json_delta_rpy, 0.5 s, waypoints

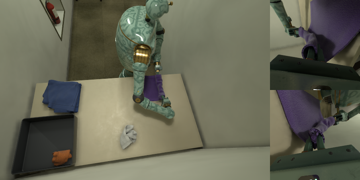R 307 -318 66, -25 87 -42, -16 39 91, 12. L 262 -135 66, 25 -89 -39, 14 43 -89, 5. Base. Camera 20 -831 1186, 3 43 -90, 99 14 10

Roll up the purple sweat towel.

{"right": {"position": {"x": 8.7, "y": 2.8, "z": -13.5}, "rotation": {"roll": -2.8, "pitch": -19.0, "yaw": 10.1}, "grip": 0.07}, "left": {"position": {"x": 8.1, "y": 2.2, "z": -13.1}, "rotation": {"roll": 12.3, "pitch": -15.6, "yaw": -11.0}, "grip": 0.03}}
